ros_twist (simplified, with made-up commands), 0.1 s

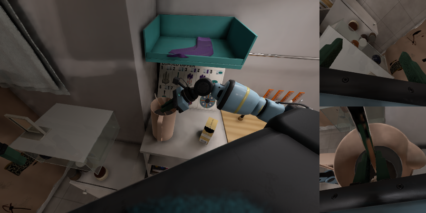R 469 -199 210, 30 70 -64, 92 -40 0, 12. L 368 348 281, 0 0 -100, 0 100 0, 110. Base. Camera 90 -30 642, 65 -26 -71, -37 -93 0

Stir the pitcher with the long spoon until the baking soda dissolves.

right_twist: {linear: {x: 0.053, y: 0.031, z: 0.017}, angular: {x: 0.08, y: -0.27, z: -0.02}}
right_gripper: {position: 0.000}
left_twist: {linear: {x: 0.000, y: 0.000, z: 0.000}, angular: {x: 0.00, y: 0.00, z: 0.00}}
left_gripper: {position: 0.110}
cmd_vel: {linear: {x: 0.000, y: 0.000}, angular: {z: 0.00}}
